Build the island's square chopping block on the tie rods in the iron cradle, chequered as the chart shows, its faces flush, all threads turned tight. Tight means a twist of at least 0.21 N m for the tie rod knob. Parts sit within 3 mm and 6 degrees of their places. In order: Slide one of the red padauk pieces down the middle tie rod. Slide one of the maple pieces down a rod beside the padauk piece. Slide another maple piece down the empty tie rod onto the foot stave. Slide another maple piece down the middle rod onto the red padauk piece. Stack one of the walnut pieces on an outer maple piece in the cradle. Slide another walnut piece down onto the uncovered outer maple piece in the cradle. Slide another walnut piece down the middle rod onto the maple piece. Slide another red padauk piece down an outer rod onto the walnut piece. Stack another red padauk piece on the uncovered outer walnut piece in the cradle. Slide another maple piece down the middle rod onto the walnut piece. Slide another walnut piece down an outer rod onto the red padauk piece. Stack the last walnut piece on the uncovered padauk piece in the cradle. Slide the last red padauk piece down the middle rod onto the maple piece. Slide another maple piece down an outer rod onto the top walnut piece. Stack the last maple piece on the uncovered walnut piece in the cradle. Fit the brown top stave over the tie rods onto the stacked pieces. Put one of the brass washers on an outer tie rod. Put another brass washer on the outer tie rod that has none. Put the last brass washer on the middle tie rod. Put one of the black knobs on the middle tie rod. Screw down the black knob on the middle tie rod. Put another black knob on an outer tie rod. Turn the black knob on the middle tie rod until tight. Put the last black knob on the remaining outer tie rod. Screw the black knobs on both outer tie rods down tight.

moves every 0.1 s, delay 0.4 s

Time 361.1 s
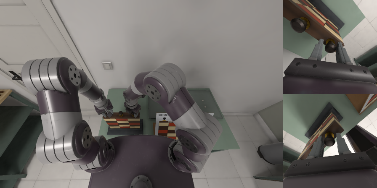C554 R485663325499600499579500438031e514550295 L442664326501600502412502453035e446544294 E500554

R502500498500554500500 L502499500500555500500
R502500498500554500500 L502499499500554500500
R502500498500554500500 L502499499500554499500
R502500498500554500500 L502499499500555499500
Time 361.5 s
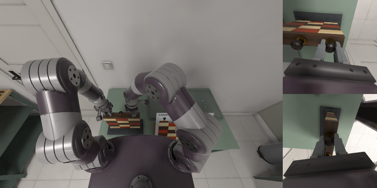C554 R485663325499600500518500402027e514550294 L442664326502600502403501524027e446544294 E500554

R501500497500554500500 L502499499500554500500
R501500497500554500500 L502499499500554500500
R501500497500553500500 L502499500500554499500
R501500497500554500500 L502499500500555499500
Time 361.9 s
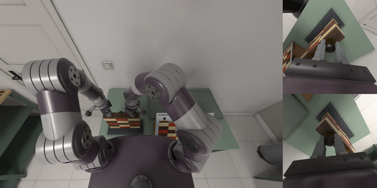C554 R485663325499600500448500414027e515550294 L442664325502600500443501582027e446544294 E500554

R501500497500554500500 L502499500501555499500
R501500497500554500500 L502499500501555499500
R501500497500550500500 L502499500501550499500
R501500497500531500500 L502499500501531499500
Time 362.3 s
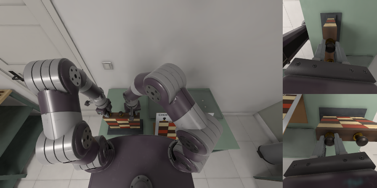C554 R485663325500600501401500490027e514550294 L442664325502600497531502595027e446545294 E500554

R500500498500507500511 L503499500501507499511
R500500498499479500500 L503499500501479500500
R501499498500456500500 L502499499501457500500
R501499499500447500500 L501500499500448500500
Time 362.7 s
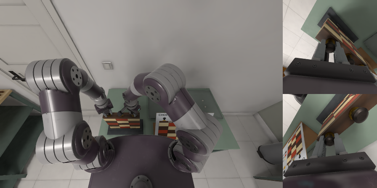C554 R485663325501600502418500558027e514550294 L442664325500600497586502551027e447545295 E500554

R501499499500446500500 L501500499500447500500
R501500499500446500500 L501499499500446500500
R501500499500446500500 L501499499500446500500
R501499499500446500500 L501499499500447500500
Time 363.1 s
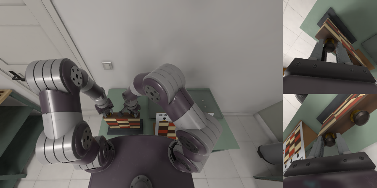C554 R485663325501600501415500553038e514550294 L442664326500600497583502556038e447545295 E500554

R502499499500446500500 L501499499500447501500
R502499499500446500500 L501499499500446501500
R501499499500447500500 L501499499500447500500
R501499499500447500500 L501499499500447500500
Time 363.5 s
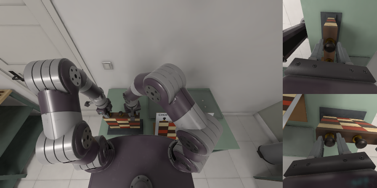C554 R485663325499600501404500474038e514550294 L442664326502600498515501599038e446545294 E500554

R501500499501447500500 L501499499500446500500
R501500499501447500500 L501499499500447500500
R501499499500446500500 L501499499500446500500
R501499499500446500500 L501500499500446500500
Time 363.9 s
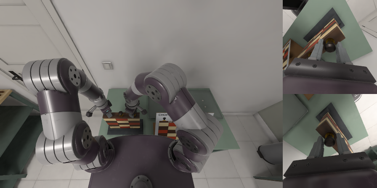C554 R485663325498600500463499407038e514550294 L442664326503600501430501572038e446544294 E500554

R500499499500450500500 L501499499500450500500
R500499499500469500500 L501499499500469500500
hold
hold
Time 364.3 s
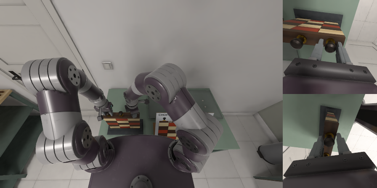C554 R485663325499600499543500410038e514551295 L442664326502600502400502497038e446544294 E500554

hold
R502500499500523500462 L501499499500523500462
R501500499500545500500 L501499499500546500500
R502499498500553500500 L501499500500553500500
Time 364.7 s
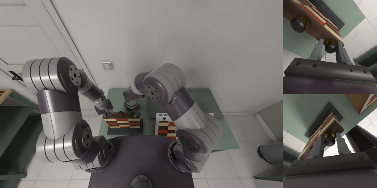C554 R485663325499600499580500440038e514551295 L442664326501600503413502451038e446544294 E500554

R502499498500554500500 L502499500500554500500
R502499498500554500500 L502499500501554500500
R502499498500555500500 L502499500501554500500
R502499498500554500500 L503499500501554500500
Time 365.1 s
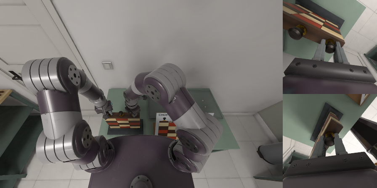C554 R485663325499600499556500417028e515551295 L442664326502600502401502483028e446544294 E500554

R502499497500553500500 L503499500500554500500
R502499497500554500500 L503499500500555500500
R502500497500555500500 L503499500501555500500
R502500497500554500500 L503499500501554499500
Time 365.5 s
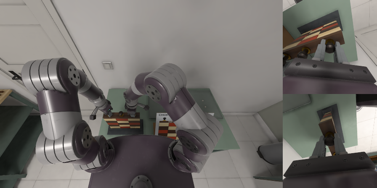C554 R485663325499600500476500403027e515550294 L442664325503600501421502561027e446544294 E500554

R501500497500554500500 L503499500501554499500
R501500497500554500500 L503499500501554499500
R501500497500554500500 L503499500501555500500
R501500498500554500500 L503499500501555500500
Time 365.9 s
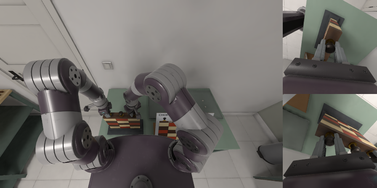C554 R486663325499600501419500442027e515550294 L442664325502600498480502598027e446545294 E500554

R500500498500550500500 L503499500500550499500
R500500498500532500500 L503499500500531499500
R500500498500508501511 L503499500501507499511
R500500498500479501500 L503499499501479499500
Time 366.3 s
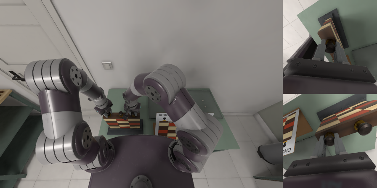C554 R486663325501600502405500530027e514551294 L442664325500600497567502574027e447545295 E500554

R500499498500457500500 L503499499500457500500
R501499498500448500500 L502499499500448500500
R501499499500446500500 L501499499501446500500
R500499500500446500500 L501499499500446500500
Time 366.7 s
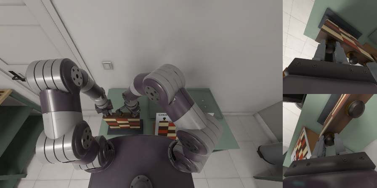C554 R485664325501600501428500570029e514551294 L442664325499600497593502537029e447545295 E500554

R500499499500446500500 L501499499500447500500
R501499499500446500500 L501499499500447500500
R502499499500446500500 L501499499500446500500
R501499499500447500500 L501499499500447501500
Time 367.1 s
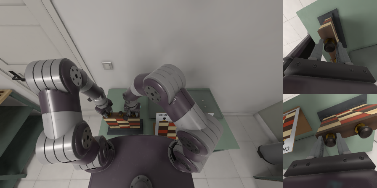C554 R485664325500600501400500504038e514551294 L442664326501600498544501590038e446545295 E500554

R501499499500446500500 L501500499499447501500
R501499500500446500500 L501499499500446500500
R501500500500447500500 L501499500500446500500
R501500499500447500500 L501499500500447500500
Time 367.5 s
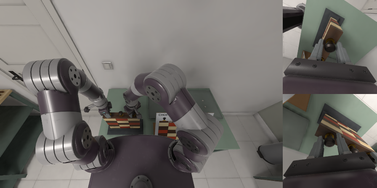C554 R485664325499600501422500437038e514550294 L442664326503600500475501597038e446545294 E500554

R501499499500446500500 L501499499500447500500
R501499499500446500500 L501499498500446500500
R501499498500450500500 L501499499500450500500
R501500498500469500500 L501499499500469500500
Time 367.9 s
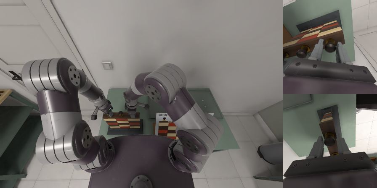C554 R485664325499600500503500400038e514551294 L442664326502600502407501538038e446544294 E500554

R501500499501493501461 L501499499500493500461
R501499499501522501500 L501499499500522500500
R501499499500544500500 L501500499500544500500
R503499498500553500500 L501499500501553500500
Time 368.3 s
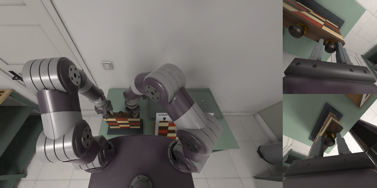C554 R485664325499600499568499427038e514551295 L442664326501600502405502468038e446544294 E500554

R503499498499554500500 L502499501501554500500
R503499498499555500500 L502499501500555500500
R503499498499555500500 L502499501500555500500
R503499497499554500500 L503499501501554500500
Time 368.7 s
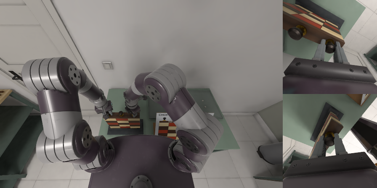C554 R485664325499600500556501417027e515551295 L442664325501600502401502483027e446544294 E500554

R503499497499555500500 L503500500501555499500
R503499496499555500500 L503500500501555499500
R502499496499555500500 L504500500500554500500
R502499496499555500500 L504500500500555500500
